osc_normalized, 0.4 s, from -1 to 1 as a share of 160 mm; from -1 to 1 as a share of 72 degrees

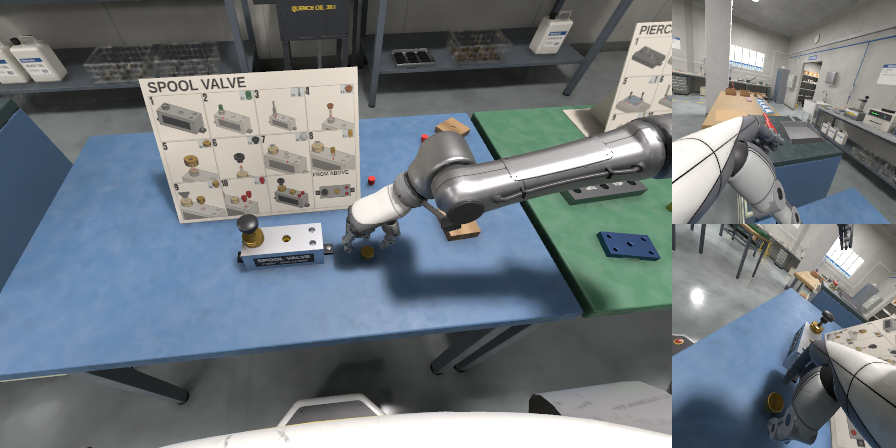R 448 -103 43, 0 0 -100, 0 100 0, 33, tips 13 16 134, 16 84 136, 6 47 80, -11 44 71. L 412 514 330, 75 6 -66, -7 -98 -17, 104, tips 9 10 133, 25 -112 135, 6 -113 135, -11 -113 131. Base. Head -6 54. Camera 126 -6 578, 58 -6 -81, -10 -100 0

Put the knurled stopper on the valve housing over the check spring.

[-0.003, 0.004, -0.085, 0.000, 0.000, 0.000, 0.50, 0.003, 0.006, 0.000, 0.001, -0.038, 0.000, 0.000, 0.000, 0.000, 0.000, 0.000, 0.000, 0.000, 0.000, 0.000, 0.000, 0.000, 0.000, -1.00, 0.000, 0.000, 0.000, 0.000, 0.000, 0.000, 0.000, 0.000, 0.000, 0.000, 0.000, 0.000, 0.000, 0.000, 0.000, 0.000, 0.000]
